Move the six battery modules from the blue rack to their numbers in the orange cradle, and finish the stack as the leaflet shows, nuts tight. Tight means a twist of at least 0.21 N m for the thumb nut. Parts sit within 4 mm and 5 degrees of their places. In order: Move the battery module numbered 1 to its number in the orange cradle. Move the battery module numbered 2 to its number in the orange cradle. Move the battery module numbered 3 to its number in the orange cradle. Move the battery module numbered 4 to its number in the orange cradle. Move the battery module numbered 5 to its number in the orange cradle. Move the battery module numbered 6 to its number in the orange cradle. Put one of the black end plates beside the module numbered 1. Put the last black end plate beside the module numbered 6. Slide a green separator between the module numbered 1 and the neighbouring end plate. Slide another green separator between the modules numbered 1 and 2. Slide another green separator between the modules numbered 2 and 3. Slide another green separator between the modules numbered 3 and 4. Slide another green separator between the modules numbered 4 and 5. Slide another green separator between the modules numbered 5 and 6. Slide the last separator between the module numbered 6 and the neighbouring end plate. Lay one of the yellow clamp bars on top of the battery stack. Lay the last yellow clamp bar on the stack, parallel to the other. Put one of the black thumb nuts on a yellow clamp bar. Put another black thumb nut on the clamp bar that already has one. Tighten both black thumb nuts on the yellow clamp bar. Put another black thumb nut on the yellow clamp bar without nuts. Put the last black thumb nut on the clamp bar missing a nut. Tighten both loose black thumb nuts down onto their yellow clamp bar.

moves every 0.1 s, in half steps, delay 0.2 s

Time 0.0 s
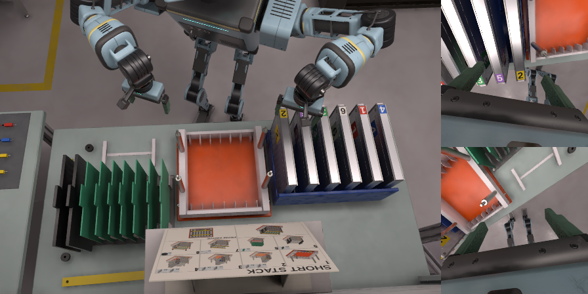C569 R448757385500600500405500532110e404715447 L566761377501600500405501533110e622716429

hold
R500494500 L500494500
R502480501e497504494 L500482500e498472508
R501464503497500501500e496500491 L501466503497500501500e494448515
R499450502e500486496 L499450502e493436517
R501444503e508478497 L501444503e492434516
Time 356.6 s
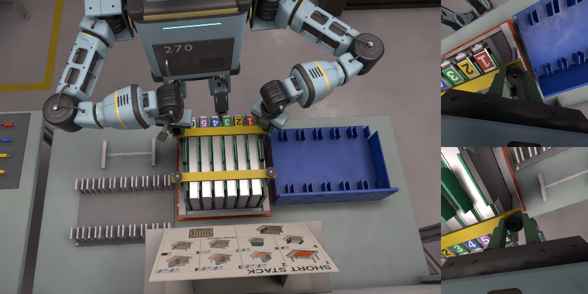C569 R469780372501600499404502529029e392738368 L545780376502600500580499440031e612726413

R502502501500604500500 L498500499500532500500
R502502501501580498500 L498500499500524500500
R502502501500538500500
R502502501500510500500
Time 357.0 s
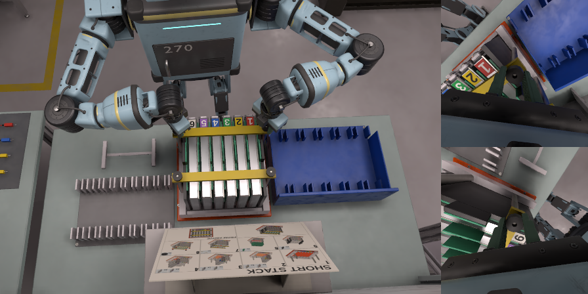C569 R469781372502600499451501587029e392739368 L545780376502600500564499423031e612726413

hold
hold
R502502501501500498510 L499500497500502500510
L499500497499502502508
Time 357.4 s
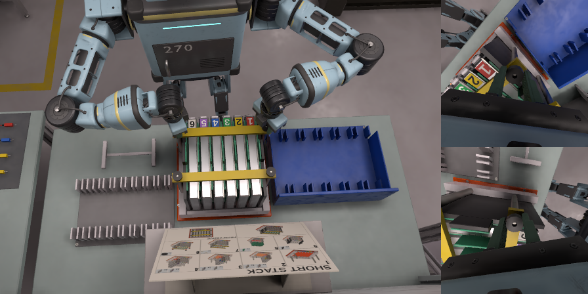C569 R469781372501600499459501591029e393740368 L545780376502600500562499422031e612726413

hold
hold
R500500500500474500500 L501500503500474500500
R500500500500430500500 L501500503500430500500
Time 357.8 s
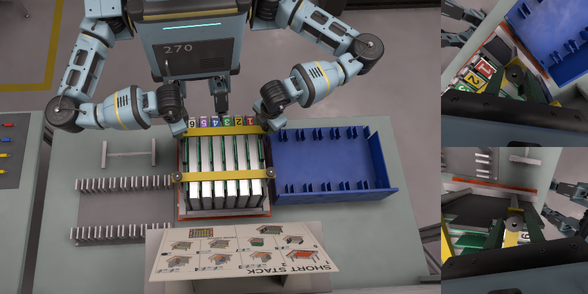C569 R469781372502600500460501592039e392740368 L545780376501600499561499421039e612726413

R500500500500400500500 L500500500500400500500
R498500499500392500500e497484496 L500500500502392501500e499498497
R498500499500390500500 L500500500500390500500
R500498500500390500500 L500500500500390500500
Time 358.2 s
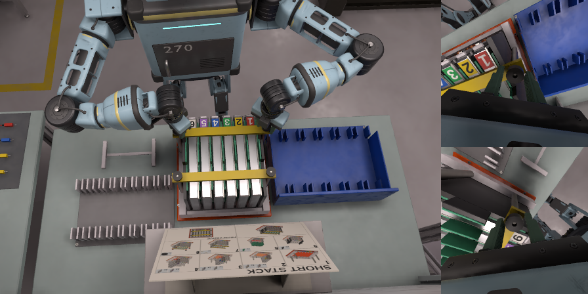C569 R469781373502600500418502558039e392738368 L545780376501600500593499464039e612727413

R500498500500388500500 L500500500500388500500
R500500500500388500500 L500500500500390500500
R500502500500388500500e498486499 L500500500500388500500e498498499
R500500500500390500500 L500500500500390500500
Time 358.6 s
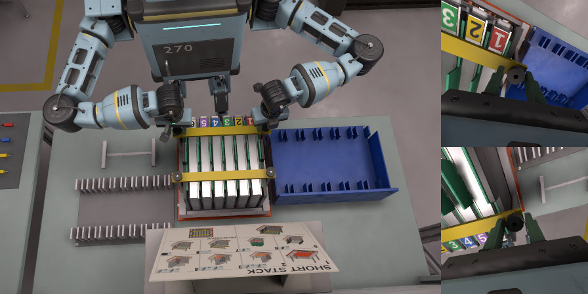C569 R469781372502600499402501480039e392736367 L545780376501600500590499543039e612728413

R500500500500390500500 L500500500500388500500
R500500500500390500500 L500502500500390500500
R500500500500390500500 L500500500500390500500e498500499
R500500500500390500500 L500500500500390500500
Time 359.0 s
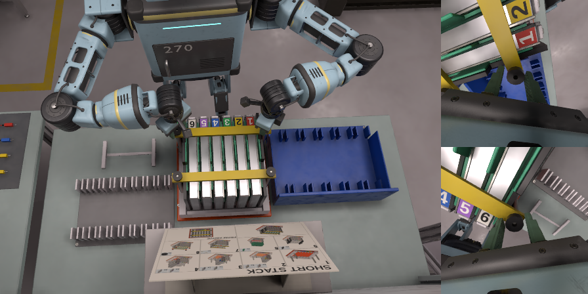C569 R469781373501600499448500415039e392734367 L545780376501600500530500596039e612728413

R500500500500390500500e498486499 L500500500500390500500
R500500500500388500500 L500502500500390500500
R500500500500388500500 L501500498500388500500
R500500500500388500500 L500500500500388500500e501498498
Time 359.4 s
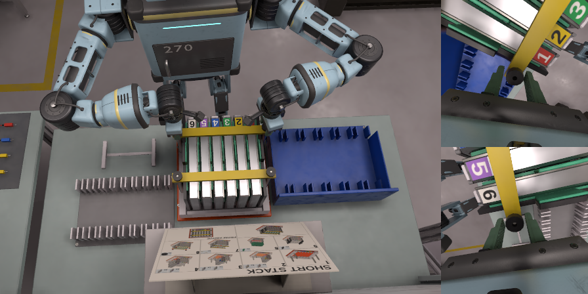C569 R469781372502600499527499404039e392731367 L545780376501600500451501587039e612728413

R500500500500390500500 L500500500500390500500
R500500500500390500500e498488499 L500498500500390500500
R500500500500390500500 L500498500500390500500
R500500500500390500500 L500500500500390500500
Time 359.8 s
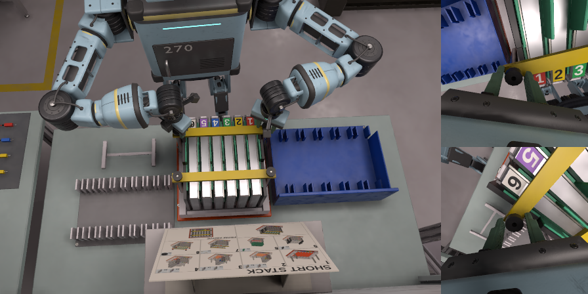C569 R469781373501600499589498455039e392730367 L545780376501600500403501523039e612729413

R500502500500390500500 L500502500500390500500
R500500500500388500500 L500500500500388500500e502500501
R500500500500390500500 L500500500500390500500
R500500500500390500500e498488499 L500500500498390499500
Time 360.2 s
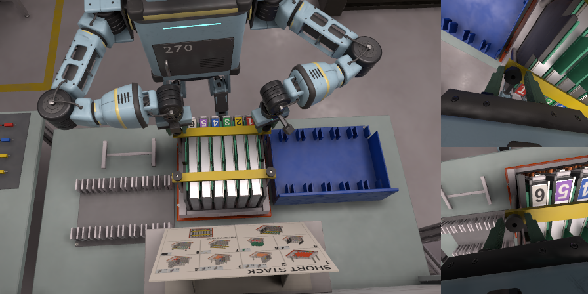C569 R469781372502600499594499535039e392729367 L545780376501600500417501444039e612729413

R500498500500390500500 L500500500498388499500
R500498500500390500500 L500500500499388502500
R500500500500414500500 L500500500499416502500
R500500500500458500500 L500500500500460500500
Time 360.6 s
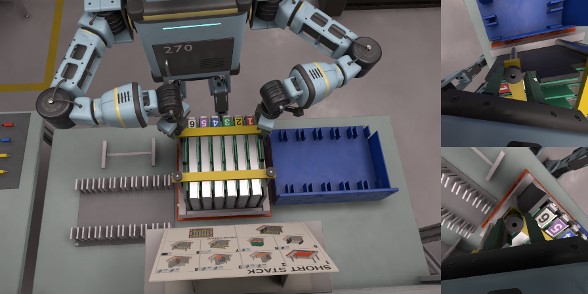C569 R469781373502600499539500592039e392727367 L545780376501600500485500401039e612731413

hold
hold
L500500500500500500500
hold
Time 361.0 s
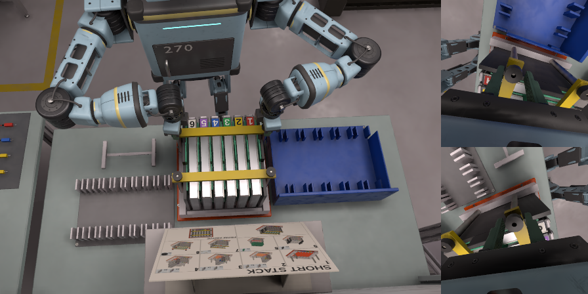C569 R469781373502600499511501599039e391727367 L545780376501600500513500401039e612731413

hold
R500502500500500500484 L500500500500500500484
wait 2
R500500500
R500500500501524498500 L500500496500524500500
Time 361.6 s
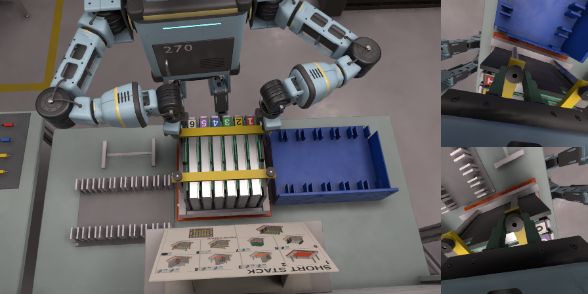C569 R469781372502600499511501599031e391727367 L545780377501600500513500401031e612731413

R500500500501566498500 L500500496500568500500e501492498
R500500500500598500490 L500500496498600499490
R500500500500608500500e503500499 L500500496498610499500
R500500500500610500500 L500500496499612502500
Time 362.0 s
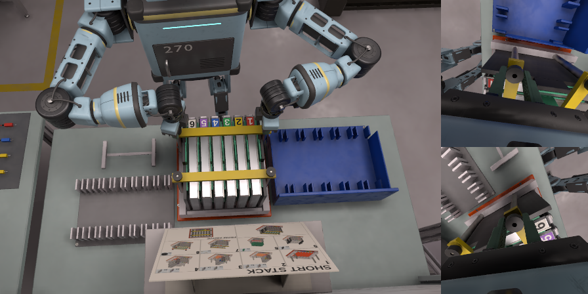C569 R469781372502600499542500591031e391728367 L545780377501600501481501402031e612730413

R500500500500610500500 L501500494499612502500
R500500500500610500500 L499500493500610500500e501492498
R500500500500612500500 L499500493497612501500
R500500500501610498500 L498500495497612501500
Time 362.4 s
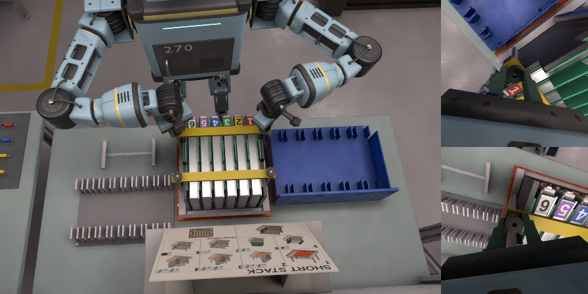C569 R469781373502600498595499532031e391729367 L545780377501600501415501447030e612729413

R500500500501610498500 L497500496500612500500
R500500500500610500500 L497500496500612500500
R498500499500610500500e500502500 L497500496499612502500e500494500
R500500500501610498500 L497500496499612502504
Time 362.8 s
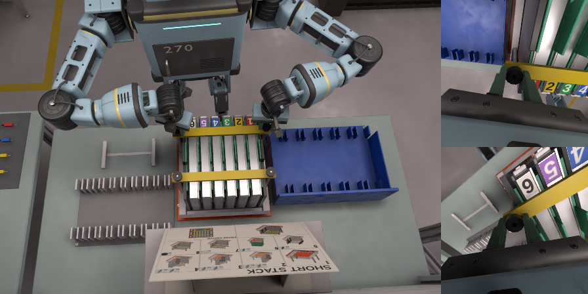C569 R469781372502600499588498452031e392731367 L545780377502600501403501525029e612729413

R500500500500610500500 L497500496499610502500
R500500500500610500500 L497500496499610502500
R500500500500608500500 L497500496499612502500e498494499
R500500500500610500500 L497502496500612500500
